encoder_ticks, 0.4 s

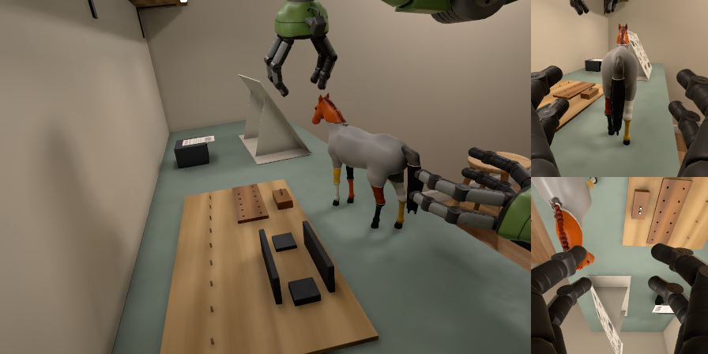R joints 10 -17 83 53 91 159 94, 473 -339 285, -2 -28 -96, 100 -6 -1, 62, tips 19 -39 146, 18 39 147, -18 39 146, -18 -39 146. L joints -7 -6 -13 85 135 -92 0, 353 -75 149, 19 -97 17, -98 -20 0, 110, tips 18 63 147, 18 -63 147, -18 -63 147, -18 63 147. Torso joints 836. Base. Camera 733 260 359, -24 -89 -38, -94 31 -12
2161,1860,2993,2652,3088,3862,3121,62,19,-39,146,18,39,147,-18,39,146,-18,-39,146,1963,1978,1905,3010,3578,998,2043,110,18,63,147,18,-63,147,-18,-63,147,-18,63,147,836,0,0,2048

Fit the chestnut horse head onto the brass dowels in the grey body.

2107,1991,2963,2491,3093,3811,3318,62,19,-39,146,18,39,147,-18,39,146,-18,-39,146,1963,1979,1904,3006,3580,996,2039,110,18,62,147,18,-64,146,-18,-62,147,-18,63,147,838,0,0,2048
